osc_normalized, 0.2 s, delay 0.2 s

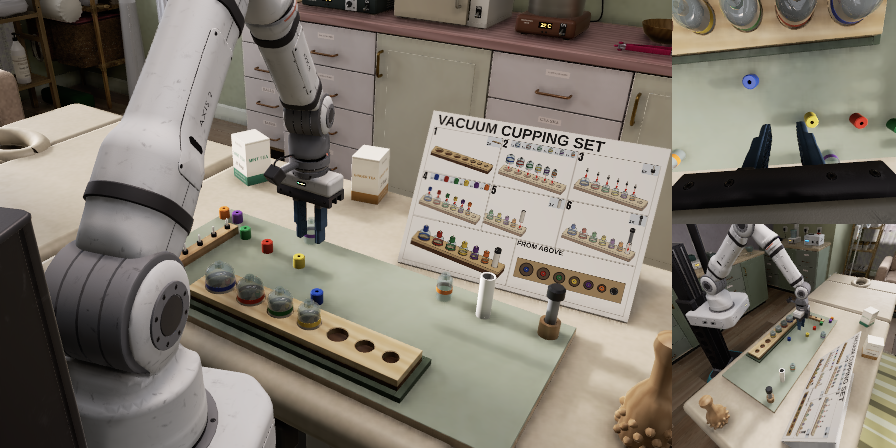R 594 -54 116, 0 0 -100, 36 93 0, 29. Base. Camera -394 -309 698, 86 18 -48, 21 -98 1

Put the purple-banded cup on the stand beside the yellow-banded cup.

[0.273, 0.060, -0.037, 0.000, 0.000, 0.000, 0.47, 0.000, 0.000, 0.000]
